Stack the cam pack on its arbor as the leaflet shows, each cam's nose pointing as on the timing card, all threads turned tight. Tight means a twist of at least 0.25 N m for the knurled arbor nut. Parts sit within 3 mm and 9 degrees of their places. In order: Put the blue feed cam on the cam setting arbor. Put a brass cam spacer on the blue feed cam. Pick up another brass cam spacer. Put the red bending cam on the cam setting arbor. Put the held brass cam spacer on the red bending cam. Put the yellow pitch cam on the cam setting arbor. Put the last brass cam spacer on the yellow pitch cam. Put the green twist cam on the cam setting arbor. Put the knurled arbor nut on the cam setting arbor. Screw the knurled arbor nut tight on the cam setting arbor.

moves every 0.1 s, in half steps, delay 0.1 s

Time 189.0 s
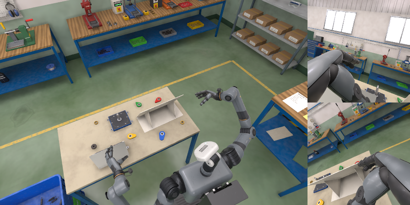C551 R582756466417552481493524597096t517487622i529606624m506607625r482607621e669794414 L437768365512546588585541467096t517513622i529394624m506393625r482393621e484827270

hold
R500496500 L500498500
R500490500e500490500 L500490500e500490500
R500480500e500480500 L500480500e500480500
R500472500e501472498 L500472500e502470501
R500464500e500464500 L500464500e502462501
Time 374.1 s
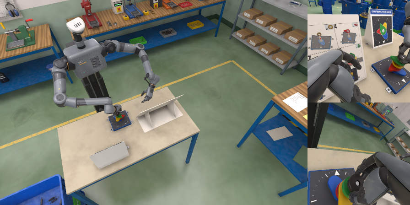C551 R409822483500600499539501592039t516518624i526574625m506573624r487541558e322743458 L467811516434575494479489597042t517494623i527413625m506457575r487460567e458747620

R499500502500586500500
R499500502500582500500e436520506
R499500504500580500500r500501499
R499500504498580499500e442570533
R501500504498588499500
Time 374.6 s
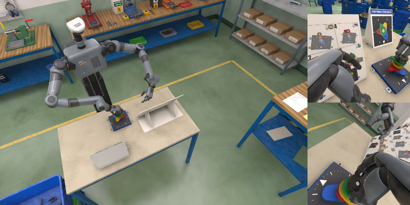C551 R409822483499600500593501536039t516518623i526574625m506573625r487542557e304745458 L467812516434575494479489597042t517494623i527413625m506457575r487460567e458747620

R501498504498598499500
R501498502498602499500
R501498502498604499500t505522495
R501498502498604501500
R503498503498604501500e557568574
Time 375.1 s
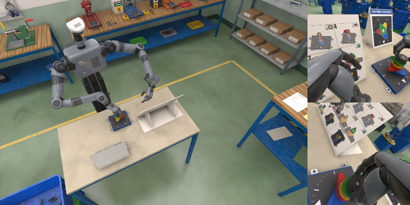C551 R408822483500600501585500447039t516518623i526574625m506574625r486543557e297770475 L467811516434575494479489597042t517494623i527413625m506457575r487460567e458747620

R503498503497606503500
R503496503497604503500
R503496503497588503500e577532563
R503496503499568502500
R503496503499540502500
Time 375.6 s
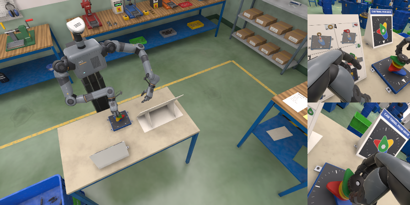C551 R408823483500600500512500401039t516518623i526574625m506573625r486543557e314785494 L467811517434575494479489597042t517494623i527413625m506457575r487460567e458747620

R503496503499516502500
hold
hold
R504496501499496502500t504518497i499491498m500492498
R504496501499494502500t501507499i500497499m500497499
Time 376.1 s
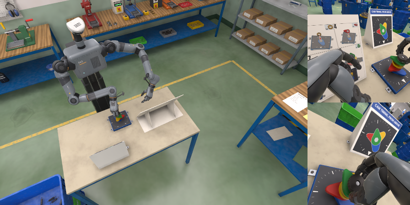C551 R408823483500600500501500400039t516518623i526574625m506573625r486543557e319786498 L467811517434575494479489597042t517494623i527413625m506457575r487460567e458747620

Rt500499500i500501500m500501500
R504496501500494500500i500501500m500501500
R503496503500474500500t500499500i500502500m500502500
R501498502499450502500t500498500i500502500m500502500
R498500501500424500500t500495500i500505500m500505500r500500501e439474440
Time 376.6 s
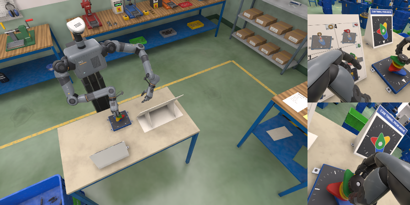C551 R409822483500600500515500401044t516516624i526576625m506577625r486543557e317785496 L467812517434575494479489597042t517494623i527413625m506457575r487460567e458747620

R496500501500404500500t500494500i501507500m500507500r500499505
R496500499500394500500r500497506
R498500499501392498500t501498500m500503500r500498507e437434425
R499500502501392498500i500501500r500499505
R499500502500394500500r500500504
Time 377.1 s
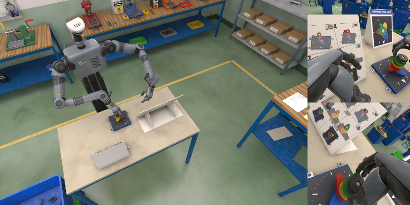C551 R408822483500600499588500452057t517510624i527583625m506583625r487540563e300774478 L467811517434575494479489597042t517494623i527413625m506457575r487460567e458747620

R498502499502398501500e502402425
R498502499502400501500t500501500
R499500496502408499500
R499500496502418499500
R499500496502422501500
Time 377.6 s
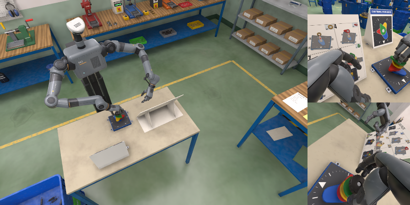C551 R408822483500600499589500546056t517510624i527583625m506583625r487540566e305744457 L467811516434575494479489597042t517494623i527413625m506457575r487460567e458747620

R501498498501418502500
R502498501502414501500
R501498502502408501500
R500498500502398501500
R500498500502392501500
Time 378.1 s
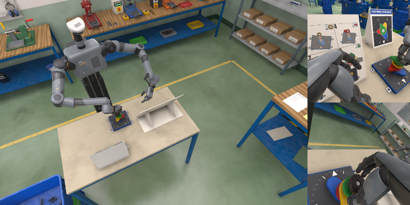C551 R408822482501600500526500597056t517511624i527583625m506583625r487540566e323742458 L467811517434575494479489597042t517494623i527413625m506457575r487460567e458747620

R501498502500392500500
R501498502499392502500e599494538
R500500500499392502500
R500500500499392502500
R498500501498392501500e568484537
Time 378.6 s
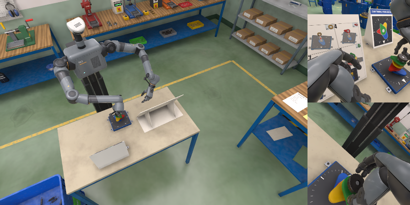C551 R409822483501600501432500574056t517511624i527583625m506583625r487540566e346742468 L467812517434575494479489597042t517494623i527413625m506457575r487460567e458747620

R498498499498392501500
R498498499498392501500
R499500502498402501500
R500500500498420501500e517482507
R498500499499448502500
